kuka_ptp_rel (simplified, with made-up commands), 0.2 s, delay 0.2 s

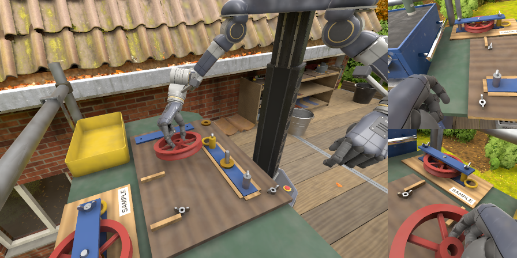R joints 40 45 -66 88 35 -62 47, 589 -105 899, 5 42 -91, 99 -11 0, 19, tips 10 23 124, 16 70 125, 6 45 63, -10 43 56, -22 42 51. L joints 90 56 -79 105 76 -67 13, 454 303 953, -2 -43 -90, -100 2 1, 36, tips 15 -12 112, 15 -82 113, 6 -44 74, -10 -40 66, -21 -39 60. Torso joints 586. Base. Camera 929 291 1266, -62 -58 -52, -66 75 -5

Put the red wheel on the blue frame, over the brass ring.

R: PTP_REL {A1 -7.88, A2 -0.07, A3 -0.35, A4 3.17, A5 -8.54, A6 -7.60, A7 12.91}
R: GRIP(4.2)
R: SET_index({index_x 0.2, index_y 1.0, index_z 0.1})
L: PTP_REL {A1 0.02, A2 -0.08, A3 -0.07, A4 -0.06, A5 -0.05, A6 0.06, A7 -0.08}
L: GRIP(35.8)
